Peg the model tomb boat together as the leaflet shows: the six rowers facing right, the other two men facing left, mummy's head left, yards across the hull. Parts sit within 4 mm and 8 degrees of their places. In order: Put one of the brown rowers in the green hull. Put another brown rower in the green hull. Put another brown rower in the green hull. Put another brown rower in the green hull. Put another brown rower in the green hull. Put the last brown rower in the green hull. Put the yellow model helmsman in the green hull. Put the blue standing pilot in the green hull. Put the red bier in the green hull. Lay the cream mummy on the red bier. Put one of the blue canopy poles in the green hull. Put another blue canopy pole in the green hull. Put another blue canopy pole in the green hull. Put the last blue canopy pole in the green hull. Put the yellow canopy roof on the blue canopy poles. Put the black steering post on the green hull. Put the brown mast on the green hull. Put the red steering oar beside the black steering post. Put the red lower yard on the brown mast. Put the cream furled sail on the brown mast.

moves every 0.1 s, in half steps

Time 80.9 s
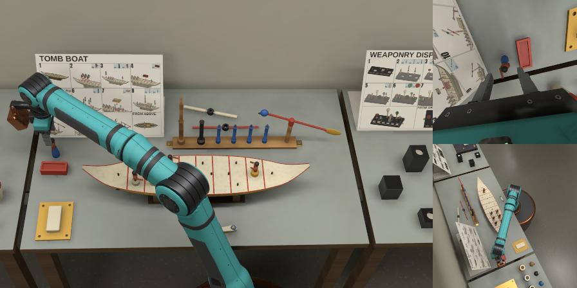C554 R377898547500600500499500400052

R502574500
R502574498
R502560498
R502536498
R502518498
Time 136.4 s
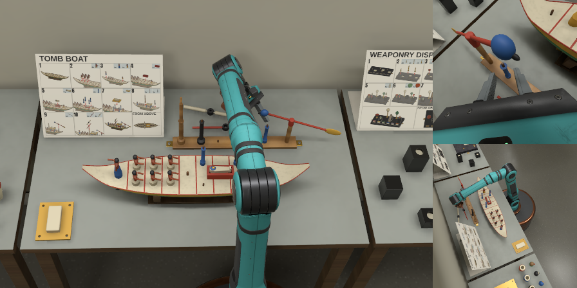C554 R556901567557570457439500421038

R531538474
R520524480
R511514489
R505506494501500502462
hold
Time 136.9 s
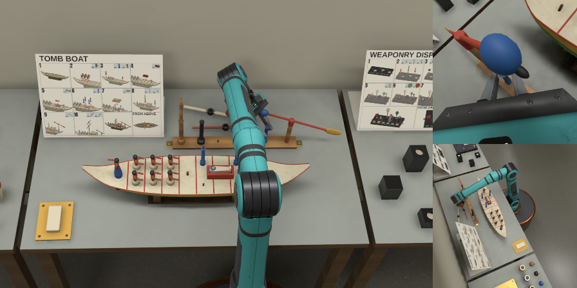C554 R559906564556570457439500421018

hold
hold
R500496497
R500486497
R499476498
R489472506
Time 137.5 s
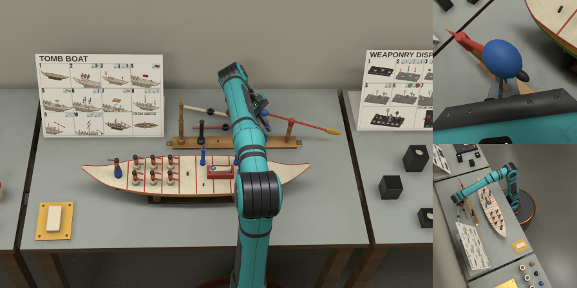C554 R559905564556571457439500421011

R477472515
R457470523500498500500
R444466525501494502500
R447464513504490505500
R459464498505486506500
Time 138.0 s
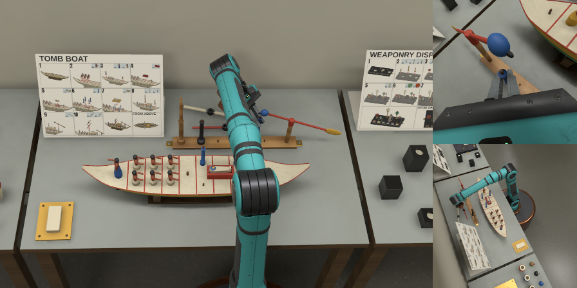C554 R551899569557571459441500419011

R472462486507482510500
R474460477508476512500
R466446460509466518500
R454432444512454523500
R441420425512444530500
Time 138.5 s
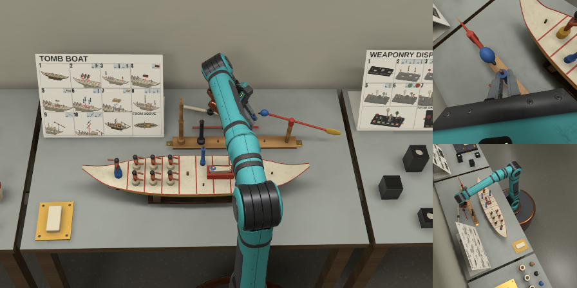C554 R544890563556579474458500409011

R431422413510438531500
R428430403504438518500
R429440397501440502500
R434454398500446490500
R442468405501452486500
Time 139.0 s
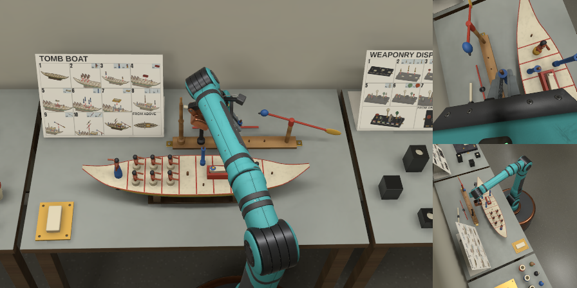C554 R530876544554584500500500400011

R454480422500462488500
R464490440501470492500
R473494452501478494500
R475498455501480494500
R465498440502472490500
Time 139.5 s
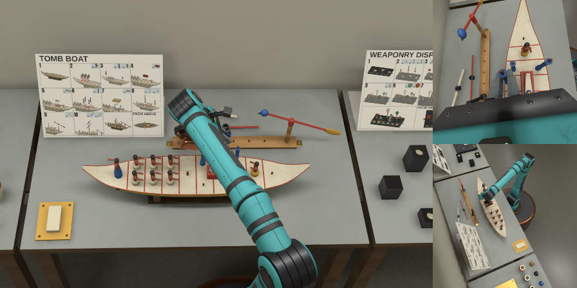C554 R522874532558580513522500402011

R450502421503462486500
R438506403506456485500
R435512397507458485500
R441524410505466487500
R450532428504476491500
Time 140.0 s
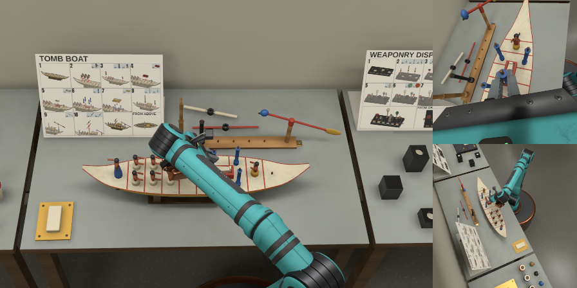C554 R511876514560573533547500412011

R463538451503486495500
R473536466502492497500
R486528480
R493516489
hold
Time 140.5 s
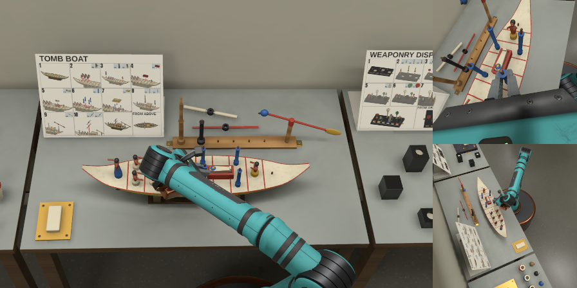C554 R505882507560571538553500415011

hold
hold
hold
R500506500501498498500
R500512500
R500518500502500497500
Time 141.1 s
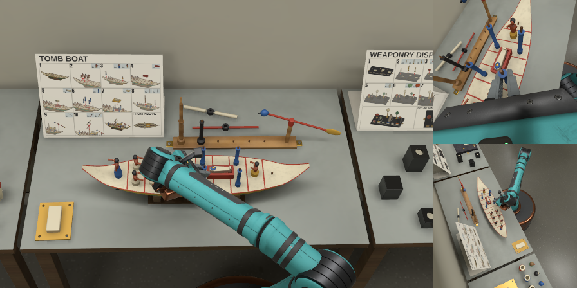C554 R505883507560570538554500416011

R500520500
R500520500
R501520498
R501516498
R501510498500500500519
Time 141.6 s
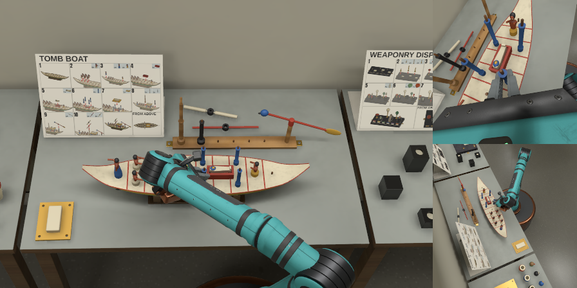C554 R505888507561570538553500415011

hold
hold
hold
R499496497
R499484497
R499468497
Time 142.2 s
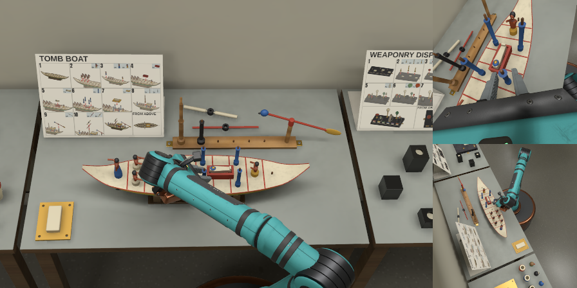C554 R505887507561570538553500415030

R501444498
R501428498
R501430498
R497444498500498500500
R480462494498494503500
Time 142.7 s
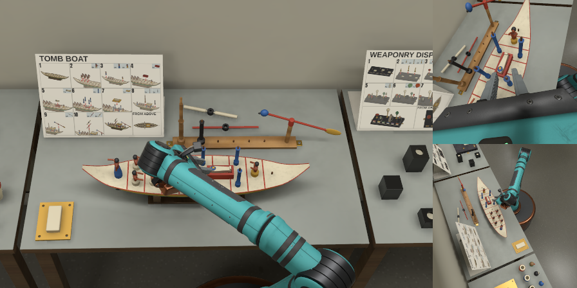C554 R505875507560570538554500416030

R459476490496488507500
R422490485492480512500
R391506480490474515536
R368520475486470517500
R358528471483468519500
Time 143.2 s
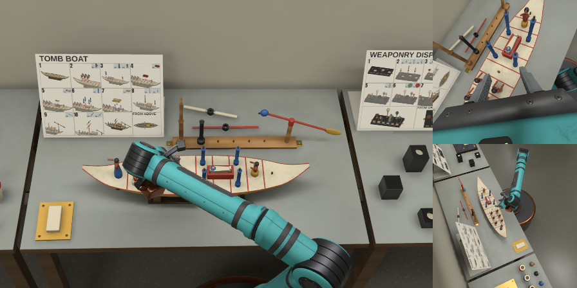C554 R486875504548577542566500425066

R353532470482466519500
R352532469480464519500
R352534469479464518500
R352532469478464517500
R351532468478464518500
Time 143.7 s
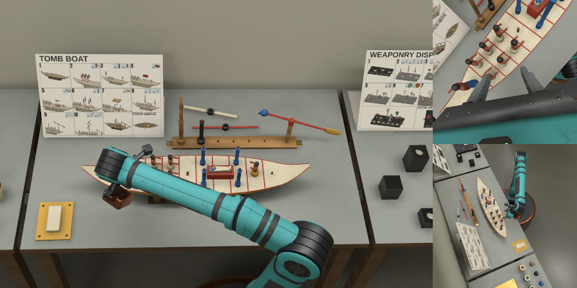C554 R456882499528588539583499444066

R352532466477464516500
R354532466477466515500
R354532467475466512500
R355532467474466511500
R354532466475464512500
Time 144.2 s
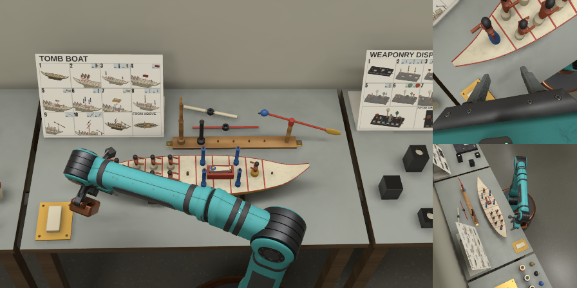C554 R426889492512595529594499465066

R357532465476464510500
R357530465475464508500
R359536466475464507500
R365544466473466506500
R383560470474466505500
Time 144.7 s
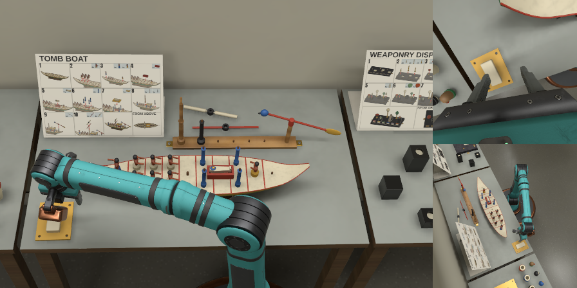C554 R397896485502599513599499489066

R404574474476470503500
R436578481480474502500
R463570487484480503500
R486552492488486502500
R496534496
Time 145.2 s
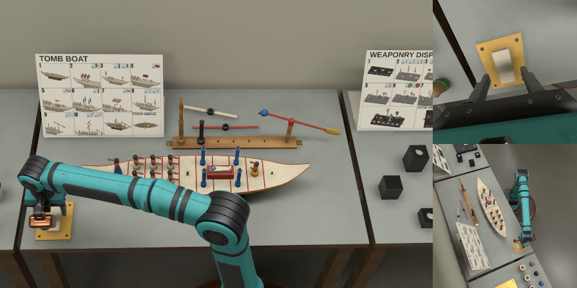C554 R386911482500600501600500505066

R502520498
hold
R502504498
hold
hold
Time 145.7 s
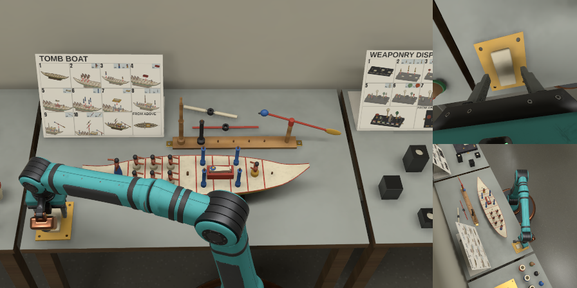C554 R386913482500600500600500506066

hold
hold
hold
R502496500
R504496500
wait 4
R502512500
R500526502
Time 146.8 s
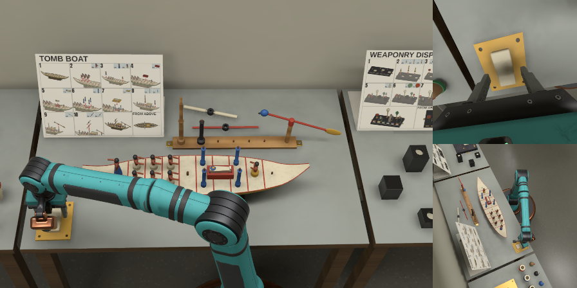C554 R387913482500600500600500506066

R500538502
R502540500
R502530500
hold
R502504500
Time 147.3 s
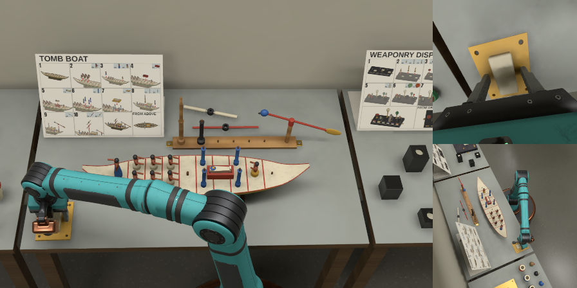C554 R386920483500600500600500506066

hold
R502498498500500500460
R502498498500500500460
R502498498500500500460
R502496498500500500460
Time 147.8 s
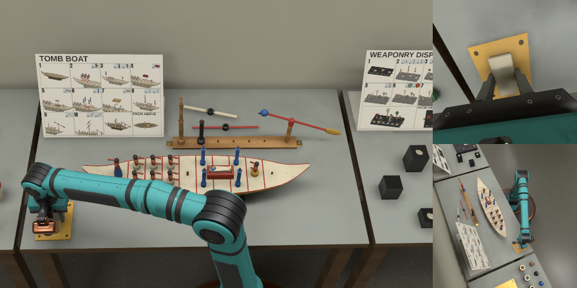C554 R386921483500600500600500506042

R502496498500500500490
R502488498500500500490
R502480498500500500490
R504464498500504500500
R508450498500512500500
R524422499500522500500
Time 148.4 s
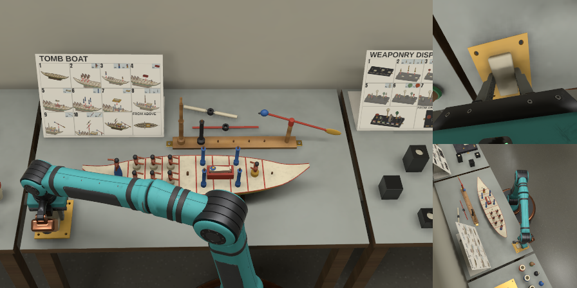C554 R387916483501600500600499504041

R546402500500530500500
R576394500500538502500
R602400500500542500500
R620416499500544500500
R632428499500542500500
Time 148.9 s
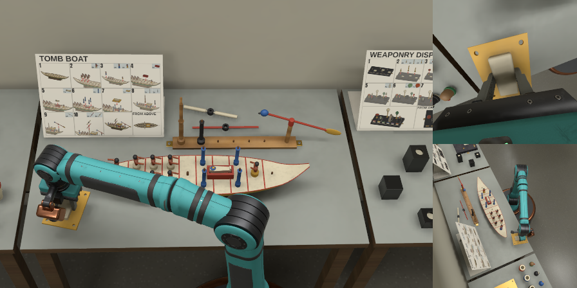C554 R401898483500600500598500478041

R635434501500542500500
R639436499500544500500
R639438502501544497500
R640440503501544497500
R640444511502544499500
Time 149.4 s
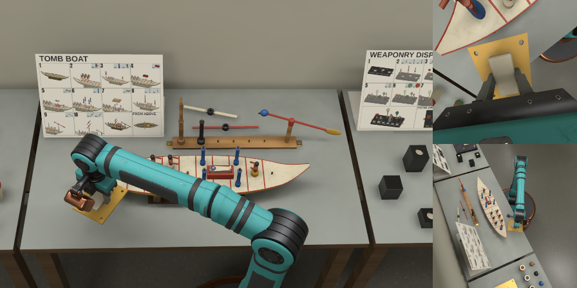C554 R429885484500600500586500450041

R641446515500544500500
R643450523500544500500
R643454529502544499500
R642460536500544497500
R640464542501544499500
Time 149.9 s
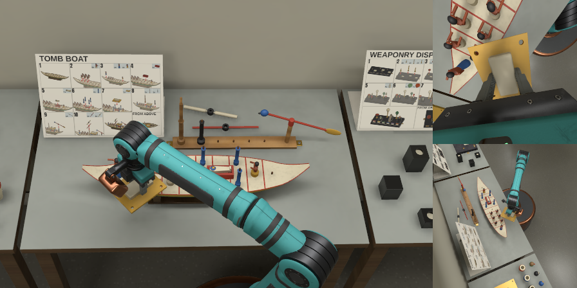C554 R457876488499600500567500426041

R639468549501544499500
R637472555501542498500
R635476562501542498500
R633482567501544498500
R632484570502544496500
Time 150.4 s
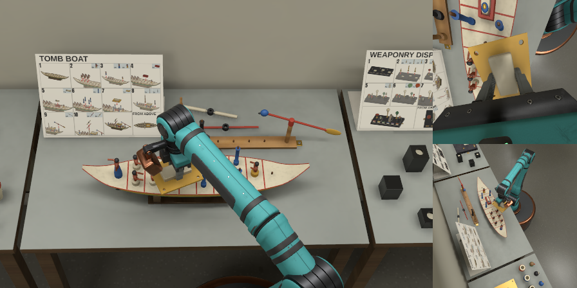C554 R485870500499600499541500409041

R632486571502544496500
R627488572501542496500
R621490569501540498500
R605496559500534498500
R585502546500528498500
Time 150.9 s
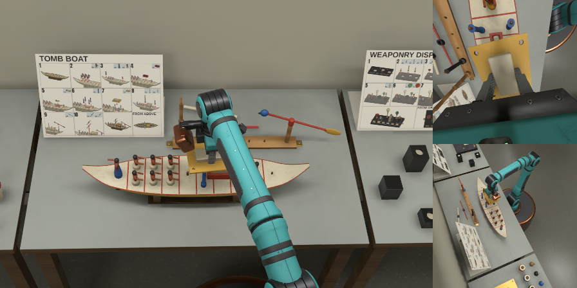C554 R510869514499600499513499401041

R557510530503518496500
R531512517502512498500
R513512509
hold
R502504500
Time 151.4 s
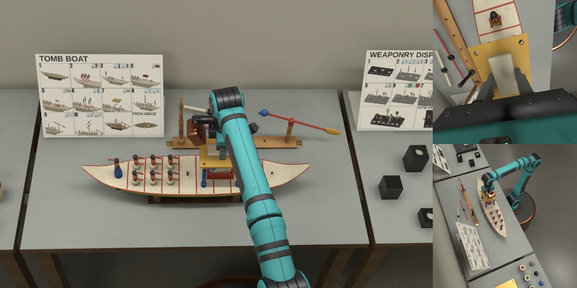C554 R517871518500600500504500400041

hold
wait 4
R500498498
R498498498
hold
hold
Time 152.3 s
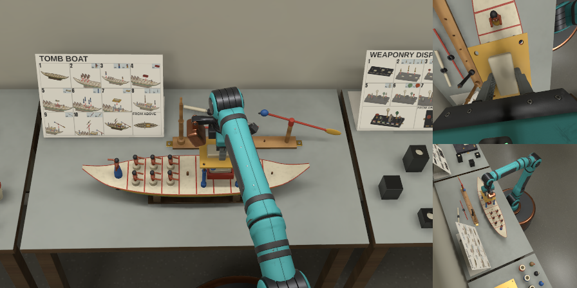C554 R517871518500600500504500400041

hold
hold
R502506496
R504514494498500498500
R504520494
R504518496
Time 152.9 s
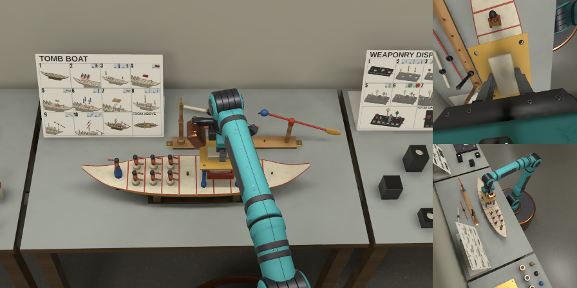C554 R517873518501600499504499400041

R502516496
R502516496
R500516496
R500516498
R500512498
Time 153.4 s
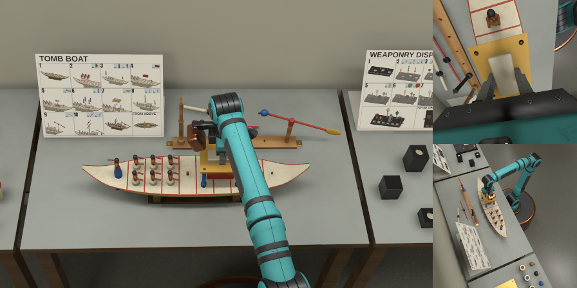C554 R517877517501600499504499400041

hold
R500502498
R500500498500500500500
hold
hold
R500502498500500500513
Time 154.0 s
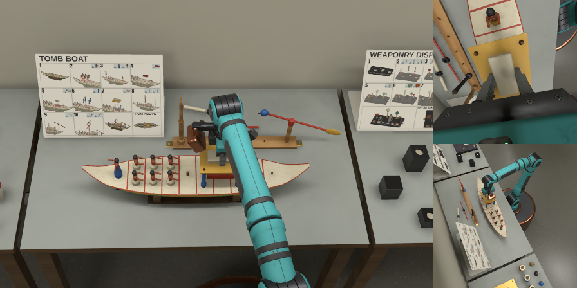C554 R517878517500600500504500400041

hold
hold
hold
R502492498
R502480498
R500470498
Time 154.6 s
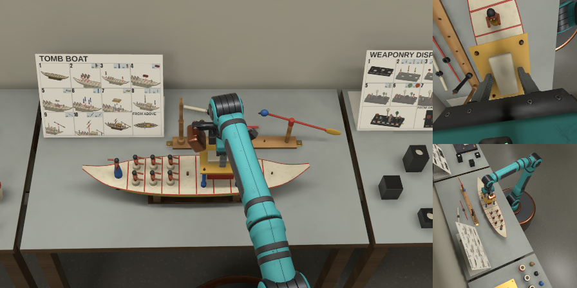C554 R517877517500600500504500400054

R500464498500502500500
R498460500500510500500
R498454508500524500500
R491454524500540500486
R484462546500554500500
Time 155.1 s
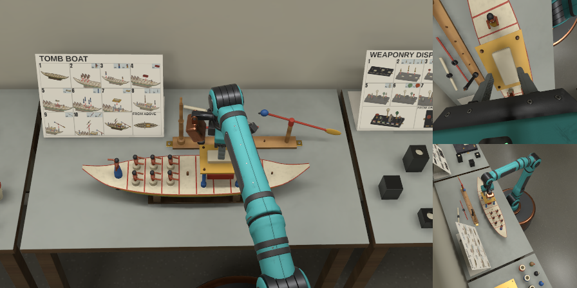C554 R517869520500600499490500401041

R480478557500556500500
R480492556500550500500
R484500545500542500500
R485504540502538499500
R483508551502546499500
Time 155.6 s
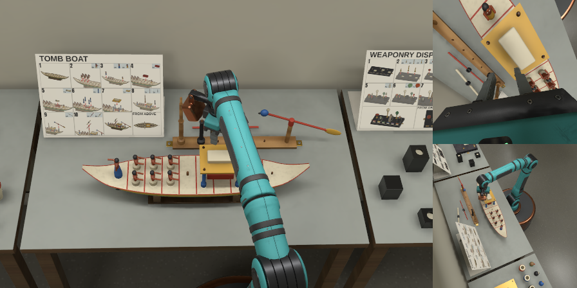C554 R513868530500600499457500410040

R475516572502562499500
R469520588500576500500
R466522595500580500500
R470520584503570500500
R477514564503556500500
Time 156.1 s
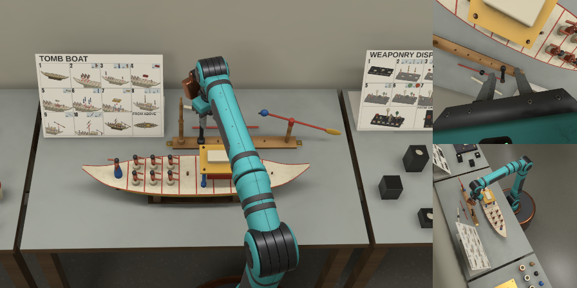C554 R507872548500600499419500441040

R483510548503544500500
R486508542502538501500
R484516546500542500500
R481530558500554500500
R481542557500562500500
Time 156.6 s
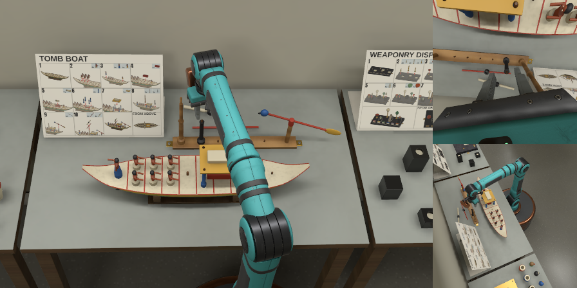C554 R503876558500600499404500470040

R484550545502558501500
R491544527502544501500
R496534510502528500500
R500522504
R500512500
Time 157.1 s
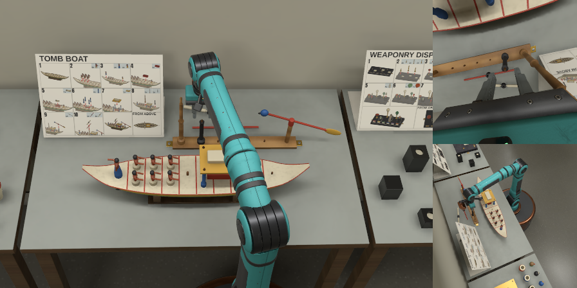C554 R501884563500600500400500496040

hold
R500502498
hold
hold
hold
R502512498
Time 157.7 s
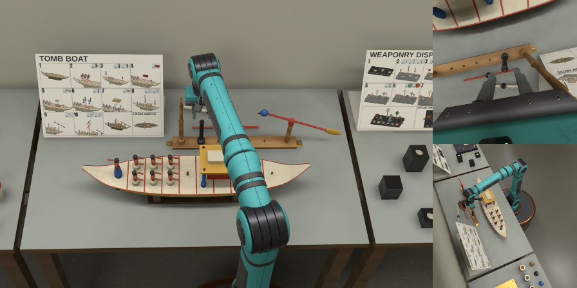C554 R501885563500600500400500496040

R502528498500502500500
R502554498
R500570496
R500570498500500500500
R500556496
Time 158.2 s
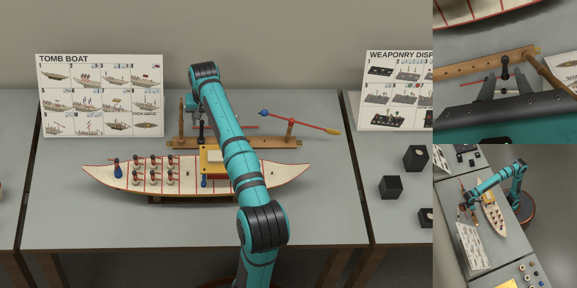C554 R501895563500600500400500497040

R502534498
R502516498
hold
hold
hold
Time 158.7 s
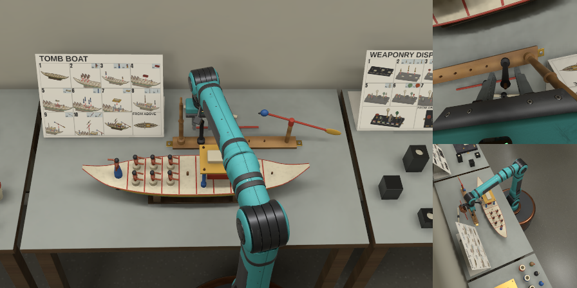C554 R502900563500600500400500496040

R500498498500500500460
hold
hold
hold
R500492498
R500482498
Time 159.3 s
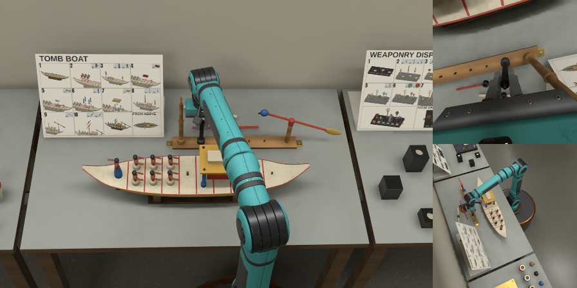C554 R502900563500600500400500496016

R502472498
R504468498
R516462495500502500500
R536452491500504500500
R557444486500508500500
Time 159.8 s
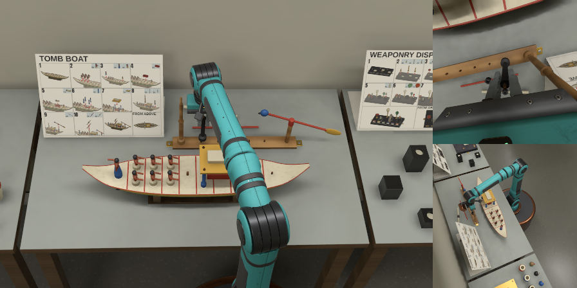C554 R504893563500600500400500497016

R570444484500508500500
R568452485500508500500
R556462488
R544470490500504498500
R542474489500504498500
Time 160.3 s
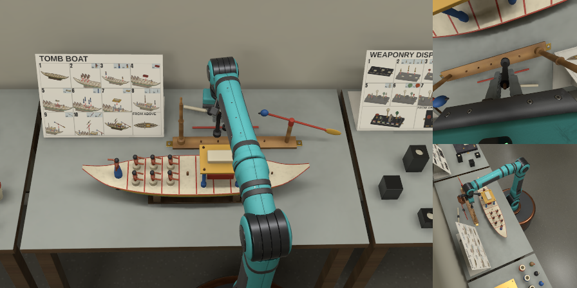C554 R516884560500600500400500502016

R554468483500506498500
R577458474500508500500
R597448461500510500500
R610446449500512500500
R610450433500512498500
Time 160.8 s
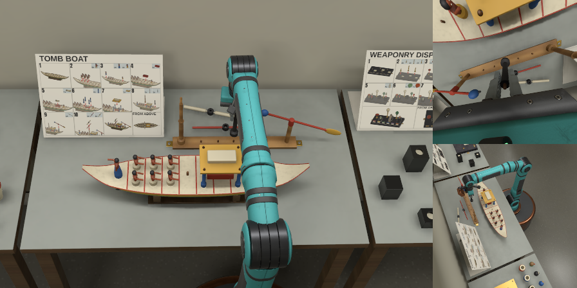C554 R531876555499600500400500508016

R608460418500512498500
R597472402500512498500
R586484388500512498500
R574496384500512498500
R564504384500512498500
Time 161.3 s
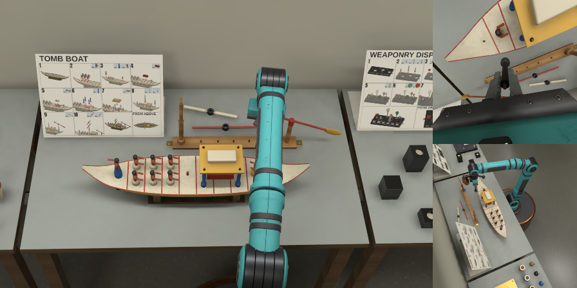C554 R551871536500600500401500516016

R554510396500510498500
R543514413500508498500
R531518439500506498500
R517518464
R508516482
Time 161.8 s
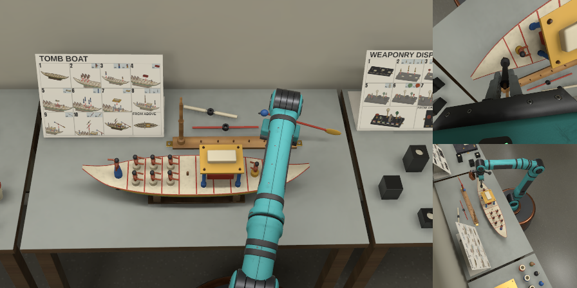C554 R559874520500600500402500522016

R502510491
hold
hold
hold
hold
R502506498498500502500
